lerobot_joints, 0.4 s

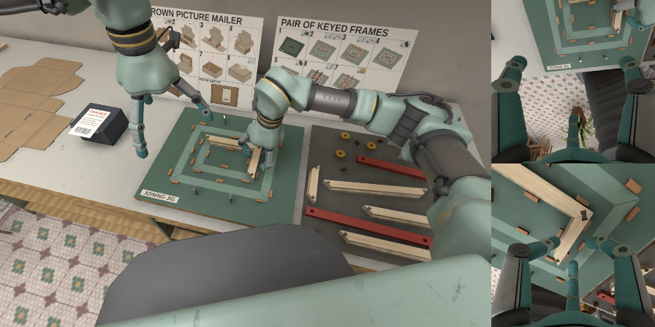R joints 67 33 -77 106 -144 109 -32, 480 -119 66, 5 9 -99, -39 -91 -10, 46, tips 0 -31 147, 26 15 146, -27 16 147. L joints 108 27 -93 108 -109 110 -45, 444 87 279, 0 0 -100, 0 -100 0, 142, tips 0 82 147, 71 -41 147, -71 -41 147. Torso joints 441. Base. Head -10 55. Camera 98 -12 605, 56 -9 -83, -17 -99 0
{"right_j1.pos": 67.1, "right_j2.pos": 32.9, "right_j3.pos": -76.6, "right_j4.pos": 105.8, "right_j5.pos": -144.5, "right_j6.pos": 109.0, "right_j7.pos": -32.0, "right_grip.pos": 32, "right_thumb_x.pos": 0.0, "right_thumb_y.pos": -31.4, "right_thumb_z.pos": 146.7, "right_index_x.pos": 25.9, "right_index_y.pos": 15.4, "right_index_z.pos": 146.2, "right_middle_x.pos": -26.6, "right_middle_y.pos": 15.5, "right_middle_z.pos": 146.7, "left_j1.pos": 107.9, "left_j2.pos": 27.0, "left_j3.pos": -93.0, "left_j4.pos": 107.7, "left_j5.pos": -108.8, "left_j6.pos": 109.6, "left_j7.pos": -45.0, "left_grip.pos": 100, "left_thumb_x.pos": 0.0, "left_thumb_y.pos": 82.0, "left_thumb_z.pos": 146.6, "left_index_x.pos": 71.1, "left_index_y.pos": -41.0, "left_index_z.pos": 146.5, "left_middle_x.pos": -71.1, "left_middle_y.pos": -41.0, "left_middle_z.pos": 146.5, "t1.pos": 440.8, "forward.pos": 0.0, "left.pos": 0.0, "turn_left.pos": 0.0, "pan.pos": -9.6, "tilt.pos": 55.4}

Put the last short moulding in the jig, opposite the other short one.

{"right_j1.pos": 67.7, "right_j2.pos": 44.5, "right_j3.pos": -71.1, "right_j4.pos": 109.1, "right_j5.pos": -141.9, "right_j6.pos": 113.9, "right_j7.pos": -27.7, "right_grip.pos": 32, "right_thumb_x.pos": 0.0, "right_thumb_y.pos": -31.9, "right_thumb_z.pos": 146.7, "right_index_x.pos": 26.3, "right_index_y.pos": 15.5, "right_index_z.pos": 146.2, "right_middle_x.pos": -26.4, "right_middle_y.pos": 15.4, "right_middle_z.pos": 146.1, "left_j1.pos": 108.0, "left_j2.pos": 27.0, "left_j3.pos": -93.0, "left_j4.pos": 107.7, "left_j5.pos": -108.7, "left_j6.pos": 109.7, "left_j7.pos": -45.0, "left_grip.pos": 100, "left_thumb_x.pos": 0.0, "left_thumb_y.pos": 82.0, "left_thumb_z.pos": 146.6, "left_index_x.pos": 71.1, "left_index_y.pos": -41.0, "left_index_z.pos": 146.5, "left_middle_x.pos": -71.1, "left_middle_y.pos": -41.0, "left_middle_z.pos": 146.5, "t1.pos": 440.1, "forward.pos": 0.0, "left.pos": 0.0, "turn_left.pos": 0.0, "pan.pos": -9.6, "tilt.pos": 55.4}
